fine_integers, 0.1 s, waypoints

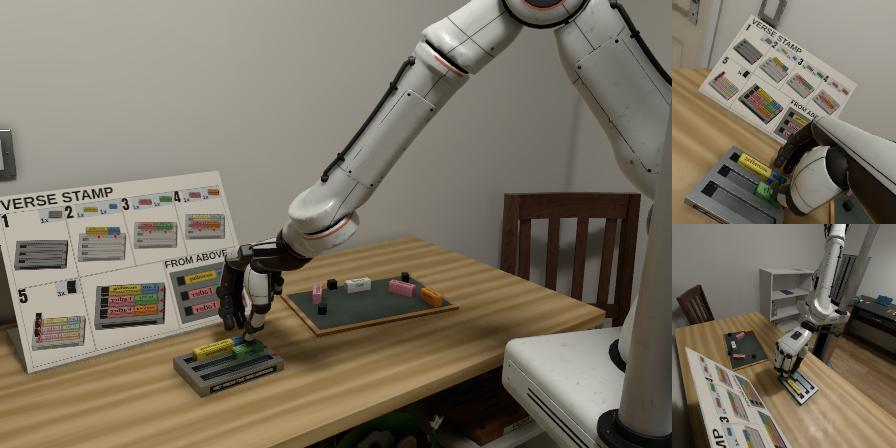R 461 519 62, 11 15 -98, 92 37 16, 23, tips 22 45 177, 34 88 178, 9 89 178, -14 57 94, -30 56 85. Camera -533 620 548, 92 -24 -29, -25 -97 2
46083,51861,6203,17381,25900,2857,2270,2161,4463,17651,3411,8815,17792,925,8912,17814,-1382,5750,9386,-3010,5551,8452

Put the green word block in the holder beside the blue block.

48016,51369,8840,17350,25892,2867,2292,2146,4477,17659,3413,8807,17793,916,8931,17735,-1385,5771,9317,-2975,5555,8453
